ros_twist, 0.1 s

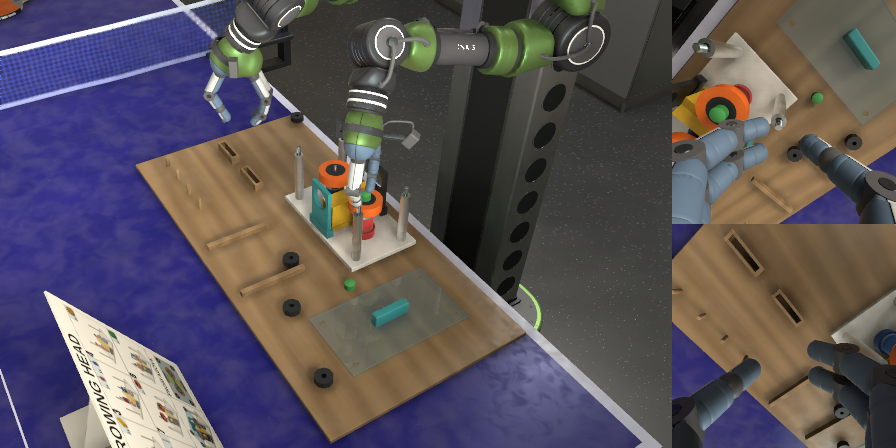R 482 -89 179, 0 0 -100, -83 56 0, 37, tips 0 -27 145, 12 27 146, -12 27 146. L 417 207 176, -1 0 -100, 74 67 -1, 24, tips 0 21 145, 12 -20 146, -12 -20 146. Base. Camera 948 938 901, -42 -62 -66, -84 54 2

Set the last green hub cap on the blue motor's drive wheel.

right_twist: {linear: {x: 0.000, y: 0.000, z: 0.000}, angular: {x: 0.00, y: 0.00, z: 0.00}}
right_gripper: {position: 0.037}
right_thumb: {thumb_x: 0.000, thumb_y: 0.000, thumb_z: 0.000}
right_index: {index_x: 0.000, index_y: 0.000, index_z: 0.000}
right_middle: {middle_x: 0.000, middle_y: 0.000, middle_z: 0.000}
left_twist: {linear: {x: 0.056, y: 0.055, z: -0.012}, angular: {x: 0.00, y: -0.02, z: -0.68}}
left_gripper: {position: 0.024}
left_thumb: {thumb_x: 0.000, thumb_y: 0.000, thumb_z: 0.000}
left_index: {index_x: 0.000, index_y: 0.000, index_z: 0.000}
left_middle: {middle_x: 0.000, middle_y: 0.000, middle_z: 0.000}
cmd_vel: {linear: {x: 0.000, y: 0.000}, angular: {z: 0.00}}
